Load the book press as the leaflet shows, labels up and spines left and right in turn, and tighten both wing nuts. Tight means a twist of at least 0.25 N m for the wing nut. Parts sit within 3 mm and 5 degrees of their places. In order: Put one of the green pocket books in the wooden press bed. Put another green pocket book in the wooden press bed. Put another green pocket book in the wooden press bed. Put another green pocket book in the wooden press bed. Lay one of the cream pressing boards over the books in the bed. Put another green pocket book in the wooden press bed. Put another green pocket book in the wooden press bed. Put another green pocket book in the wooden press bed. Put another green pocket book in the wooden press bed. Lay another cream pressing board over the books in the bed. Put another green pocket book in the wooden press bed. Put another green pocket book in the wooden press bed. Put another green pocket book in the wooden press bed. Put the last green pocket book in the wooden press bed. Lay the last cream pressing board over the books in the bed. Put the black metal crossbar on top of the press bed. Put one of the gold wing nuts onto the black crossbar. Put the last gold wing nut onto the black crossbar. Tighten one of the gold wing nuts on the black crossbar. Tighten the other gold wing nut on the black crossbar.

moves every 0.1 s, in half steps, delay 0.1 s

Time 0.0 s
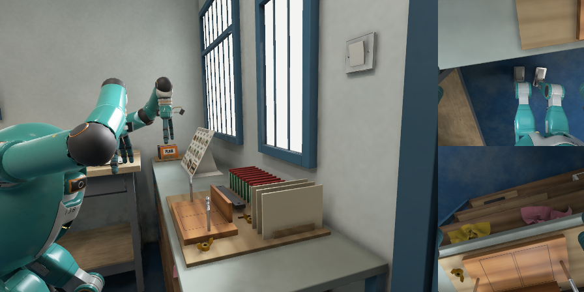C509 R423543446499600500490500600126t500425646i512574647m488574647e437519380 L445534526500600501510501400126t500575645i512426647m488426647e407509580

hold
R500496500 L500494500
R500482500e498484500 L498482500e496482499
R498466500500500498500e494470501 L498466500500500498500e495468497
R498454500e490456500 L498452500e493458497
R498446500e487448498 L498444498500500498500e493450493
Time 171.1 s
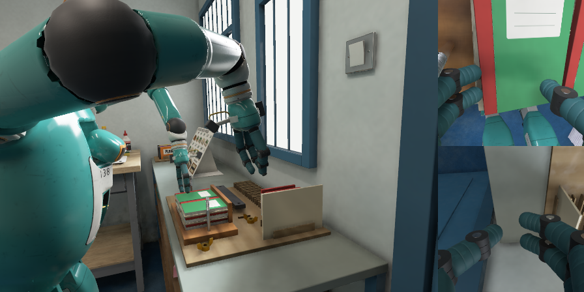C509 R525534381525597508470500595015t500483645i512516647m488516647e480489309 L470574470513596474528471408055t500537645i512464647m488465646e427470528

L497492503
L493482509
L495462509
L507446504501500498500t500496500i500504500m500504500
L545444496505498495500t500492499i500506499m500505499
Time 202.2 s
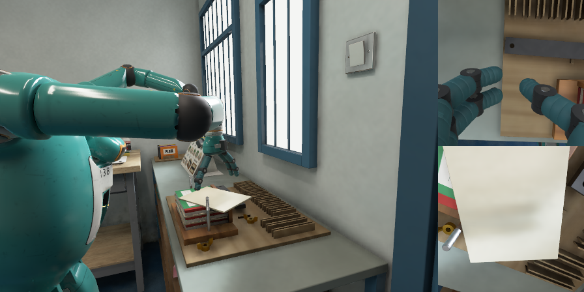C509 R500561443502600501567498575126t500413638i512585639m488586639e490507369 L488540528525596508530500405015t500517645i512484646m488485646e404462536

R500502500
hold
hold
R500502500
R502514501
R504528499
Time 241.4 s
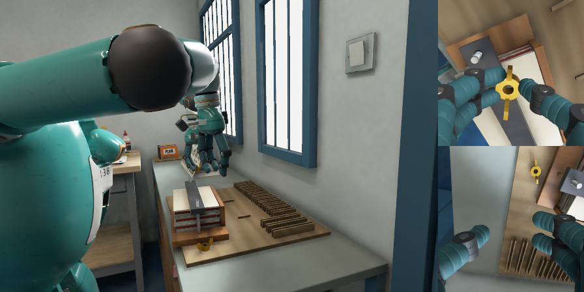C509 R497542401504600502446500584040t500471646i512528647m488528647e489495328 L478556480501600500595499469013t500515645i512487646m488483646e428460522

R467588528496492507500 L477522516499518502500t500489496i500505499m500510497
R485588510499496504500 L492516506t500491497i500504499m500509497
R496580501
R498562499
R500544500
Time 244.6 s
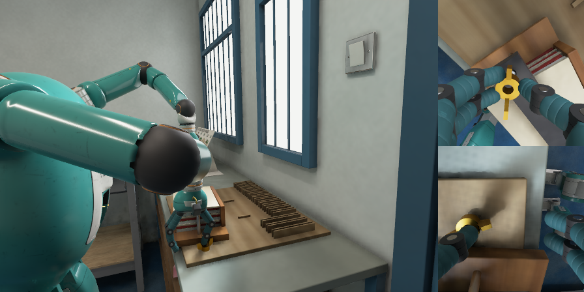C509 R481590403491600497407490465063t500459645i512539647m488540647e487519331 L473560484500600500591500458013t500515645i512487646m488483647e426462525

R508502477
R508504477
R506504479
R505504481
R504504487t500499500
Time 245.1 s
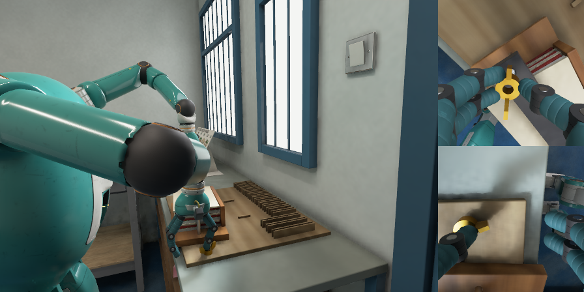C509 R483590398491600497407490465064t500459646i512539647m488540647e486518326 L473560484500600500591500458013t500515645i512487646m488483647e426462525

R502502492
R501490496
R500478500498504501500
R505472504500518500500t500506500i500496500m500496500e504480501
R509474505501536498500t500513498i500490499m500490499
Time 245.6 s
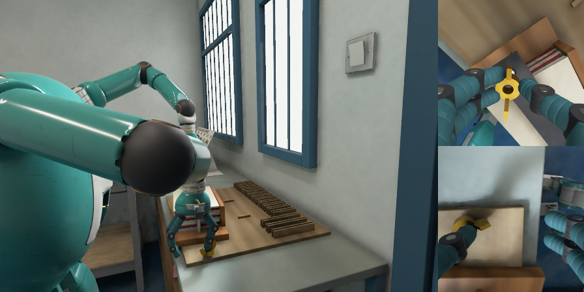C509 R484587397490599497405490471063t500459646i512539647m488539647e486516326 L473560484500600500591500458013t500515645i512487646m488483647e426462525

R515484506500560494500t500523495i500483497m500483497 Li500504499
R521494508500582492500t500525493i500480496m500480496
R523502506500592492500t500525492i500479495m500479495
R525504507498592491500t500493504i500504502m500504502
R521506508498586493500t500483507i500509504m500509504
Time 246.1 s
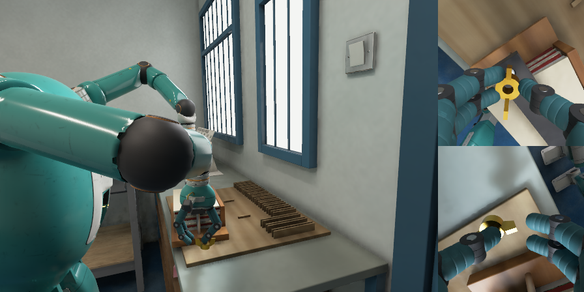C509 R489585399495600501406495535011t500488639i512516643m488516643e486517325 L473560484500600500591500458013t500515645i512486647m488483647e426462525

R519506507498578493500t500482507i500511504m500510504
R515504504497558495500t500494501m500504501
R510502503499538498500i500501500
R504502501501520498500
hold
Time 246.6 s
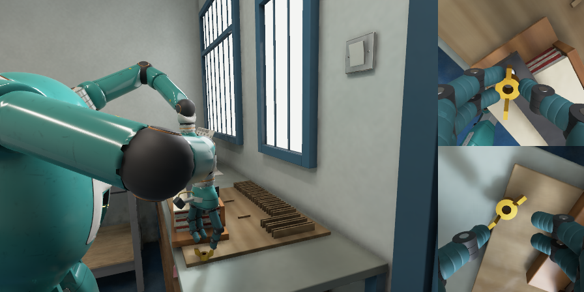C509 R493586400499600500439500579038t500472645i512527647m488527647e485520327 L473560484500600500591500458013t500515645i512486647m488483647e426462525

hold
R500478500
R500454500e508468500
R502432501
R500420500
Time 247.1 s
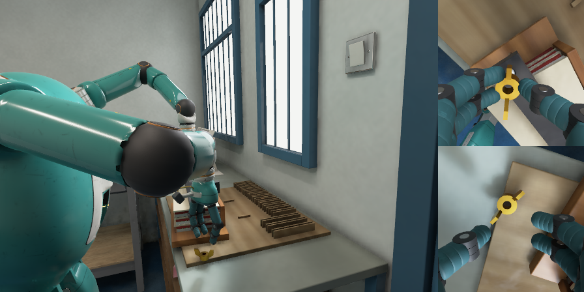C509 R493579401500600500440500580038t500472645i512527647m488527646e487514326 L473560484500600500591500458013t500515645i512486647m488483647e426462525

R500412500
R500416500499506502500
R497440495500536500500
R494466492500570500500
R491486487500588500500
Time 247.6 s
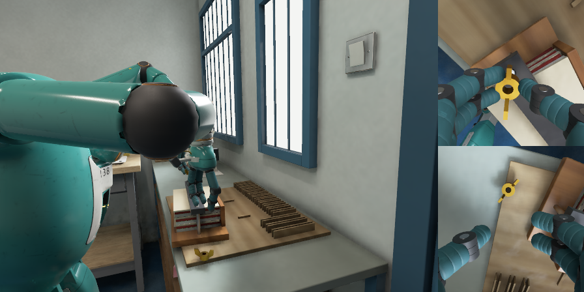C509 R492559400500600500456500590038t500472645i512527647m488527646e488505325 L473560484500600500591500458013t500515645i512486647m488483647e426462525

R491500487500592500500
R492520490500572500500
R496540493500548500500e496516493
R497556495500524500500t500504499i500497499m500497499
R499564498t500501500i500499500m500499500
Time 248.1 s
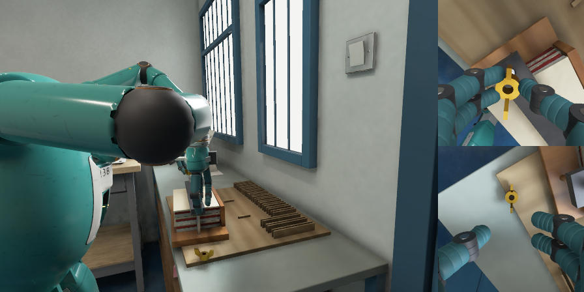C509 R491566397500600500520500598037t500472645i512527646m488527646e486509323 L473560484500600500591500458013t500515645i512486647m488483647e426462525

R500568500t500503500i500497500m500497500
R500568500t500500501i500500501m500499501
R500568500t500503500i500497500m500498500
R500566500t500503500i500497500m500497500
R498560499i500497499
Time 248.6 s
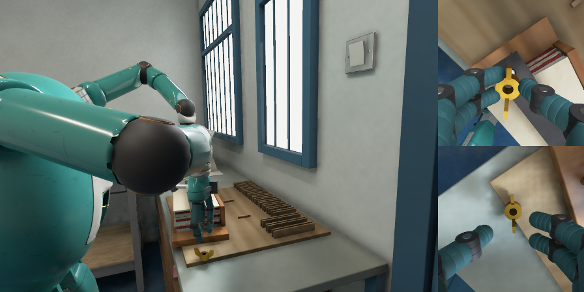C509 R491584397499600500520500598031t500476645i512524647m488524647e484519323 L473560484500600500591500458013t500515645i512486647m488483647e426462525

R498550499t500502500i500497500m500497500
R500538500t500502500i500498500 Li500504499m500510496
R500526500t500507498i500495499m500495499
R500512500t500502500i500499500m500498500
Rt500505499i500496499m500495499
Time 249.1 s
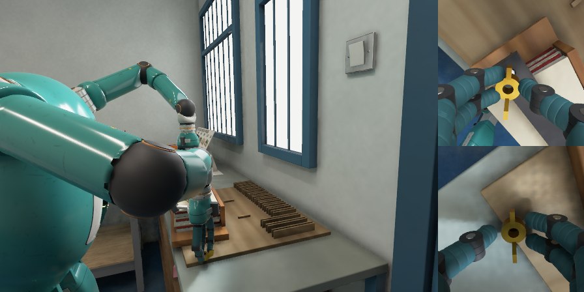C509 R491593397500600500520500598022t500481644i512520646m488520646e483524324 L473560484500600500591500458013t500515645i512486647m488483646e426462525

Rt500502502i500497501m500496501
Rt500503501
Rt500497501i500497501m500501501
Ri500495500m500502500
Ri500494500
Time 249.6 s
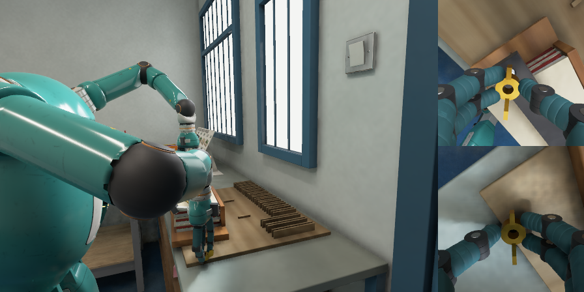C509 R490593397500600500520500598020t500480646i512517647m488518647e483524324 L473560484500600500591500458013t500515645i512486647m488483646e426462525

Rt500499500
R501500498i500494500
Ri500493499
Ri500493499
R501498498t500503499i500497498m500497499
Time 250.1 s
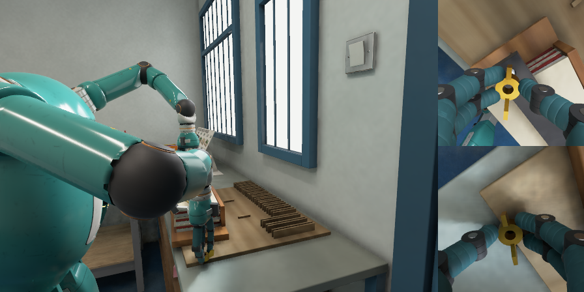C509 R490593397500600500520500598018t500479646i512510647m488519647e483524323 L473560484500600500591500458013t500515645i512486647m488483646e426462525

R500480500t500508497i500496498m500494498
R499458502t500509497m500494498
R501432504500498500500t500505499i500497499m500496499
R500408508500496500500t500503499i500497499m500497499
R499392510500496500500t500498502i500500501m500500501
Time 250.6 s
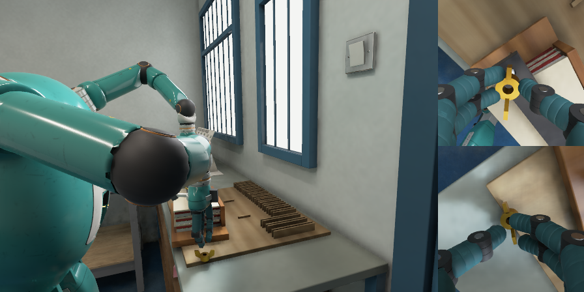C509 R490579398500600500518500598005t500487643i512506645m488513645e485517323 L473560484500600500591500458013t500515645i512486647m488483646e426462525

R496386513499494502500t500501502i500498502m500499502e517436515
R491398539499492502500m500499502e522442541
R486420567500490500500t500503501m500497501
R481460584500488500500t500505500i500499500m500495500
R480494586500486500500t500505500m500494500
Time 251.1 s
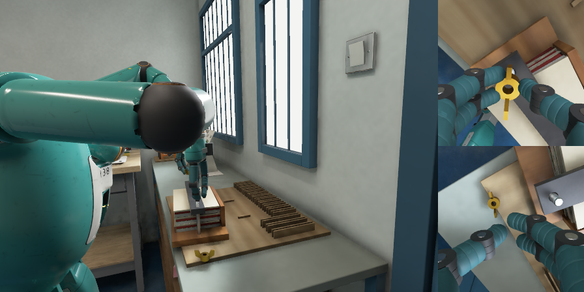C509 R487555411500600500510500600002t500489646i512504647m488511647e491505336 L473560484500600500591500458013t500515645i512486647m488483646e426462525

R485518560500490500500t500505500m500494500
R492526529500494500500t500501500i500499500m500499500
R497520510500498500500t500505498i500496498m500496498
Rt500510495i500492496m500492496
Rt500513494i500490495m500490496
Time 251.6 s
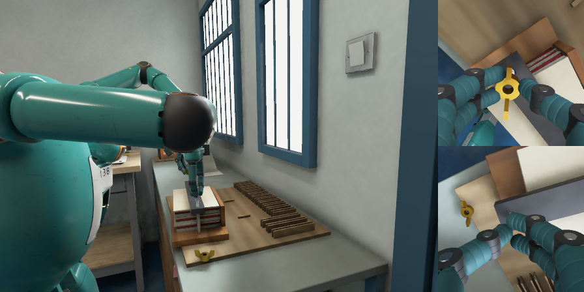C509 R485560419500600499505501600000t500496644i512503646m488504645e492508346 L473560484500600500591500458013t500515645i512486647m488483646e426462525

Rt500511495
Rt500509495
hold
Rm500494497
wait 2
R501482498t500506497i500495497m500497498
R502468492t500493500i500507500m500508500
R510472463500498500500t500480501i500516500m500518501
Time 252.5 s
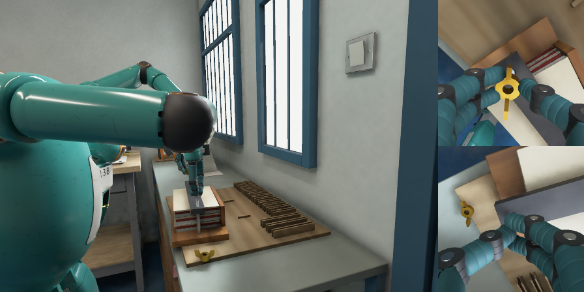C509 R486557419500600500505500600000t500496644i512503646m488504645e492506345 L473560484500600500591500458013t500515645i512486647m488483646e426462525

R517490432500496500500t500478502i500523501m500518501
R518514420500496500500t500481501i500521501m500519501
R516534428500496500500t500490501
R514548444t500495500
R511556460500498500500
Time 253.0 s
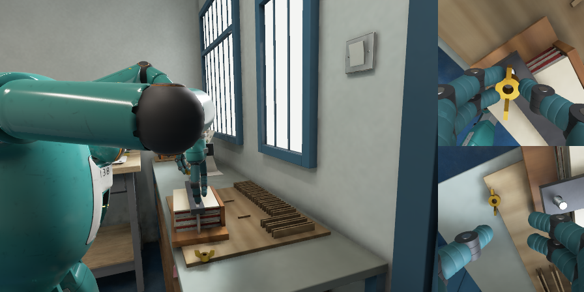C509 R490560402500600500502500600037t500472645i512527647m488526646e488507326 L473560483500600500591500458013t500515645i512486647m488483646e426462525

R508566471
R503570480500498500500
R501574488
R501572496
R500558500
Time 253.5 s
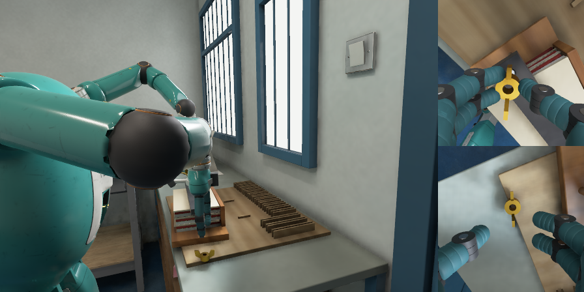C509 R491579396500600500500500600040t500471645i512528647m488528646e484517321 L473560484500600500591500458013t500515645i512486647m488483646e426462525

R500538500
R500520500
hold
hold
R499512502t500503500i500496500m500497500
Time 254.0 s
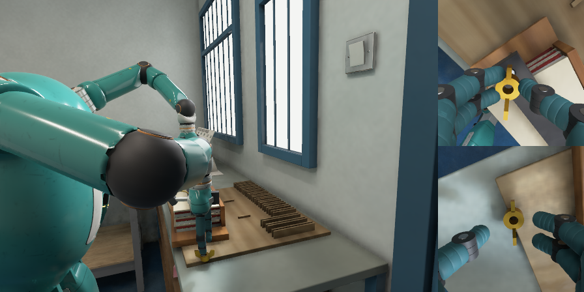C509 R491586396500600500500500600040t500471645i512528647m488528646e484520322 L473560484500600500591500458013t500515645i512486647m488483646e426462525

R499526502i500498500m500498500
R500530500i500497500m500498500
R500528500t500505500i500495500m500496500
R500522500
R500516500498500499500t500504500i500496500m500496500
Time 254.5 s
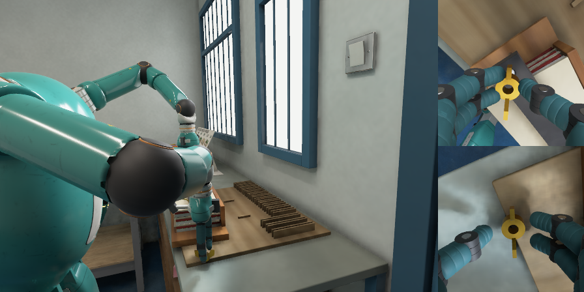C509 R491592396500600500500500600031t500475645i512524647m488524646e483524323 L473560484500600500591500458013t500515645i512486647m488483646e426462525

R500508500t500503500m500498500
Rt500507498i500495499m500495499
R501504498t500511496i500492498m500492498 L500500500
Rt500512496i500490498m500491498
Ri500490498m500492498
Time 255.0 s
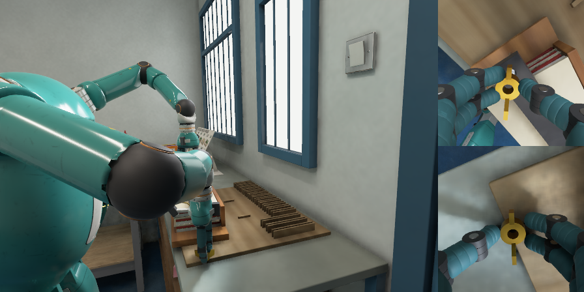C509 R491594397500600500501500600017t500484643i512518645m488518645e483524323 L473560484500600500591500458013t500515645i512486647m488483646e426462525

hold
Rt500508498m500492498
Ri500492498
R499500498t500509497
Ri500491498m500492498
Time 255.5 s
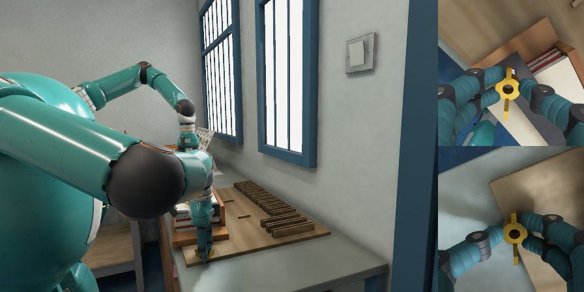C509 R491593397500600500501500600015t500485644i512517646m488517646e483524323 L473560484500600500591500458013t500515645i512486647m488483646e426462525

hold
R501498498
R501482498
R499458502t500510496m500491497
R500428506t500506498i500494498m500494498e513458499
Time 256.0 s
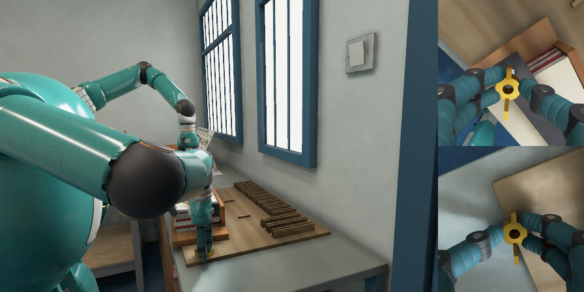C509 R491591396500600499500501600015t500485644i512516646m488517646e483522323 L473560484500600500591500458013t500515645i512486647m488483646e426462525

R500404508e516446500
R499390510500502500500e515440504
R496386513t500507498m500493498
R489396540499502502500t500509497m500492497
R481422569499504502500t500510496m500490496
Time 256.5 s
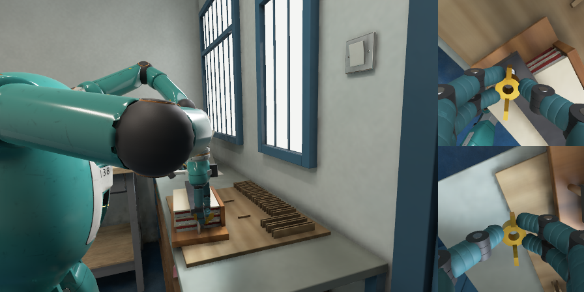C509 R490563399501600500501500600012t500485644i512512645m488518646e488507327 L473560484500600500591500458013t500515645i512486647m488483646e426461525

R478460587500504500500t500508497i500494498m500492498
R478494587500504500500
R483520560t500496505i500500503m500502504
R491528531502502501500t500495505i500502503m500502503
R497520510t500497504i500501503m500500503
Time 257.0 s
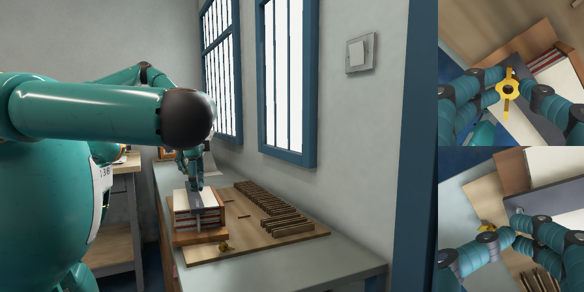C509 R485558419500600499504501600000t500493643i512508645m488509645e492508345 L473560484500600500591500458013t500515645i512486647m488483646e426462525

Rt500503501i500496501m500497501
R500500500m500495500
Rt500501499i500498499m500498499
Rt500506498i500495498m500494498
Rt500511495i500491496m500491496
